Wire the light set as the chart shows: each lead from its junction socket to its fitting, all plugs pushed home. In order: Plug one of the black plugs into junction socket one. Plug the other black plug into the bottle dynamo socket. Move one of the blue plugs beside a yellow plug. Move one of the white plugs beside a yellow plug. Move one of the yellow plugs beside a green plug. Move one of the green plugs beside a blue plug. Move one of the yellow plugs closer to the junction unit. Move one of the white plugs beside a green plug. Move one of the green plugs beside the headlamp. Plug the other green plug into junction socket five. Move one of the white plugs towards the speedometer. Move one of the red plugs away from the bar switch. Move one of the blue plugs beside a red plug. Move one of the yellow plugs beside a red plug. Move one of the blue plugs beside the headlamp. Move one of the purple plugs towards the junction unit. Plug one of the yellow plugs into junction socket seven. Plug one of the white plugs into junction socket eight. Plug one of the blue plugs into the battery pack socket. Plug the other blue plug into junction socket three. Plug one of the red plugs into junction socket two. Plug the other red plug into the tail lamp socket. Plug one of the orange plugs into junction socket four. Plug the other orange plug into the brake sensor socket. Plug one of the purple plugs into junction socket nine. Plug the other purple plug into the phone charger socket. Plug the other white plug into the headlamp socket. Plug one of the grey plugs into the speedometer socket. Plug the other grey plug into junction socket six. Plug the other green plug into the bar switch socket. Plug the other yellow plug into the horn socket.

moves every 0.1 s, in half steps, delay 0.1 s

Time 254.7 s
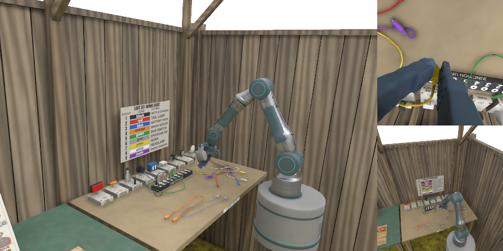C513 R526665680473593523432499427010e597533633

hold
hold
hold
hold
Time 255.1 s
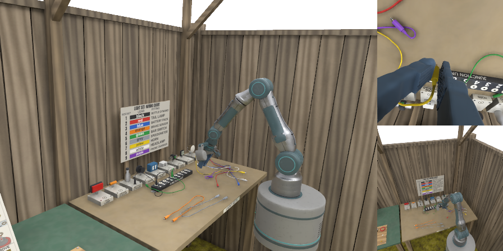C513 R525665680473593523432499427010e597533633

hold
R500496497
R485488486501502501500
R466478474500504503500
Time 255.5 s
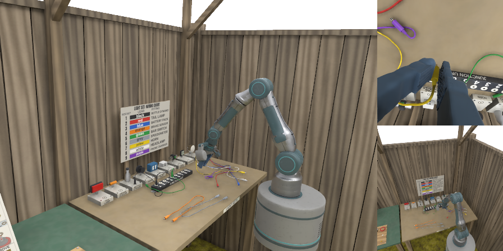C513 R525665680473593523432499427010e597533633

R446470473500504503500
R435468489500504506500
R430472525500506506500
R429480554500506506500
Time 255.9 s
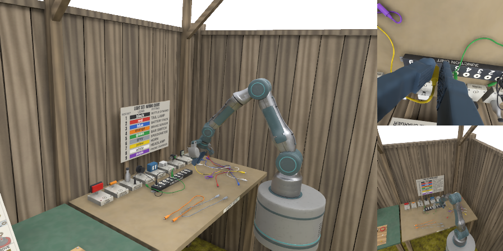C513 R513659676471593524430497429010e595533630

R433500566500506506500
R436522564501506507500
R445548553501506507500
R455566537502506507500
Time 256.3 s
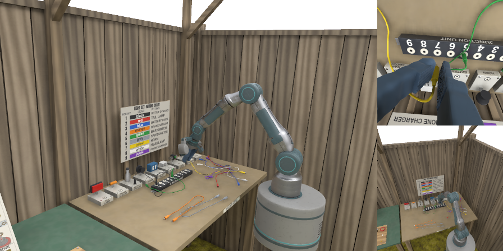C513 R499661690470592525427494432010e585541637

R471568522503506506500
R485558510502504504500
R494540503502502504500
R500524500
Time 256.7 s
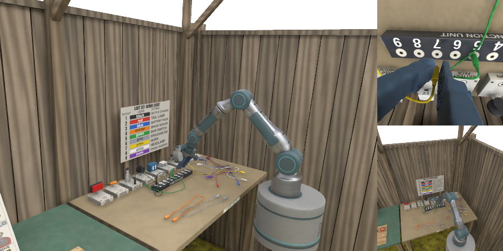C513 R493675694468591527424493435010e576550643

hold
hold
hold
hold
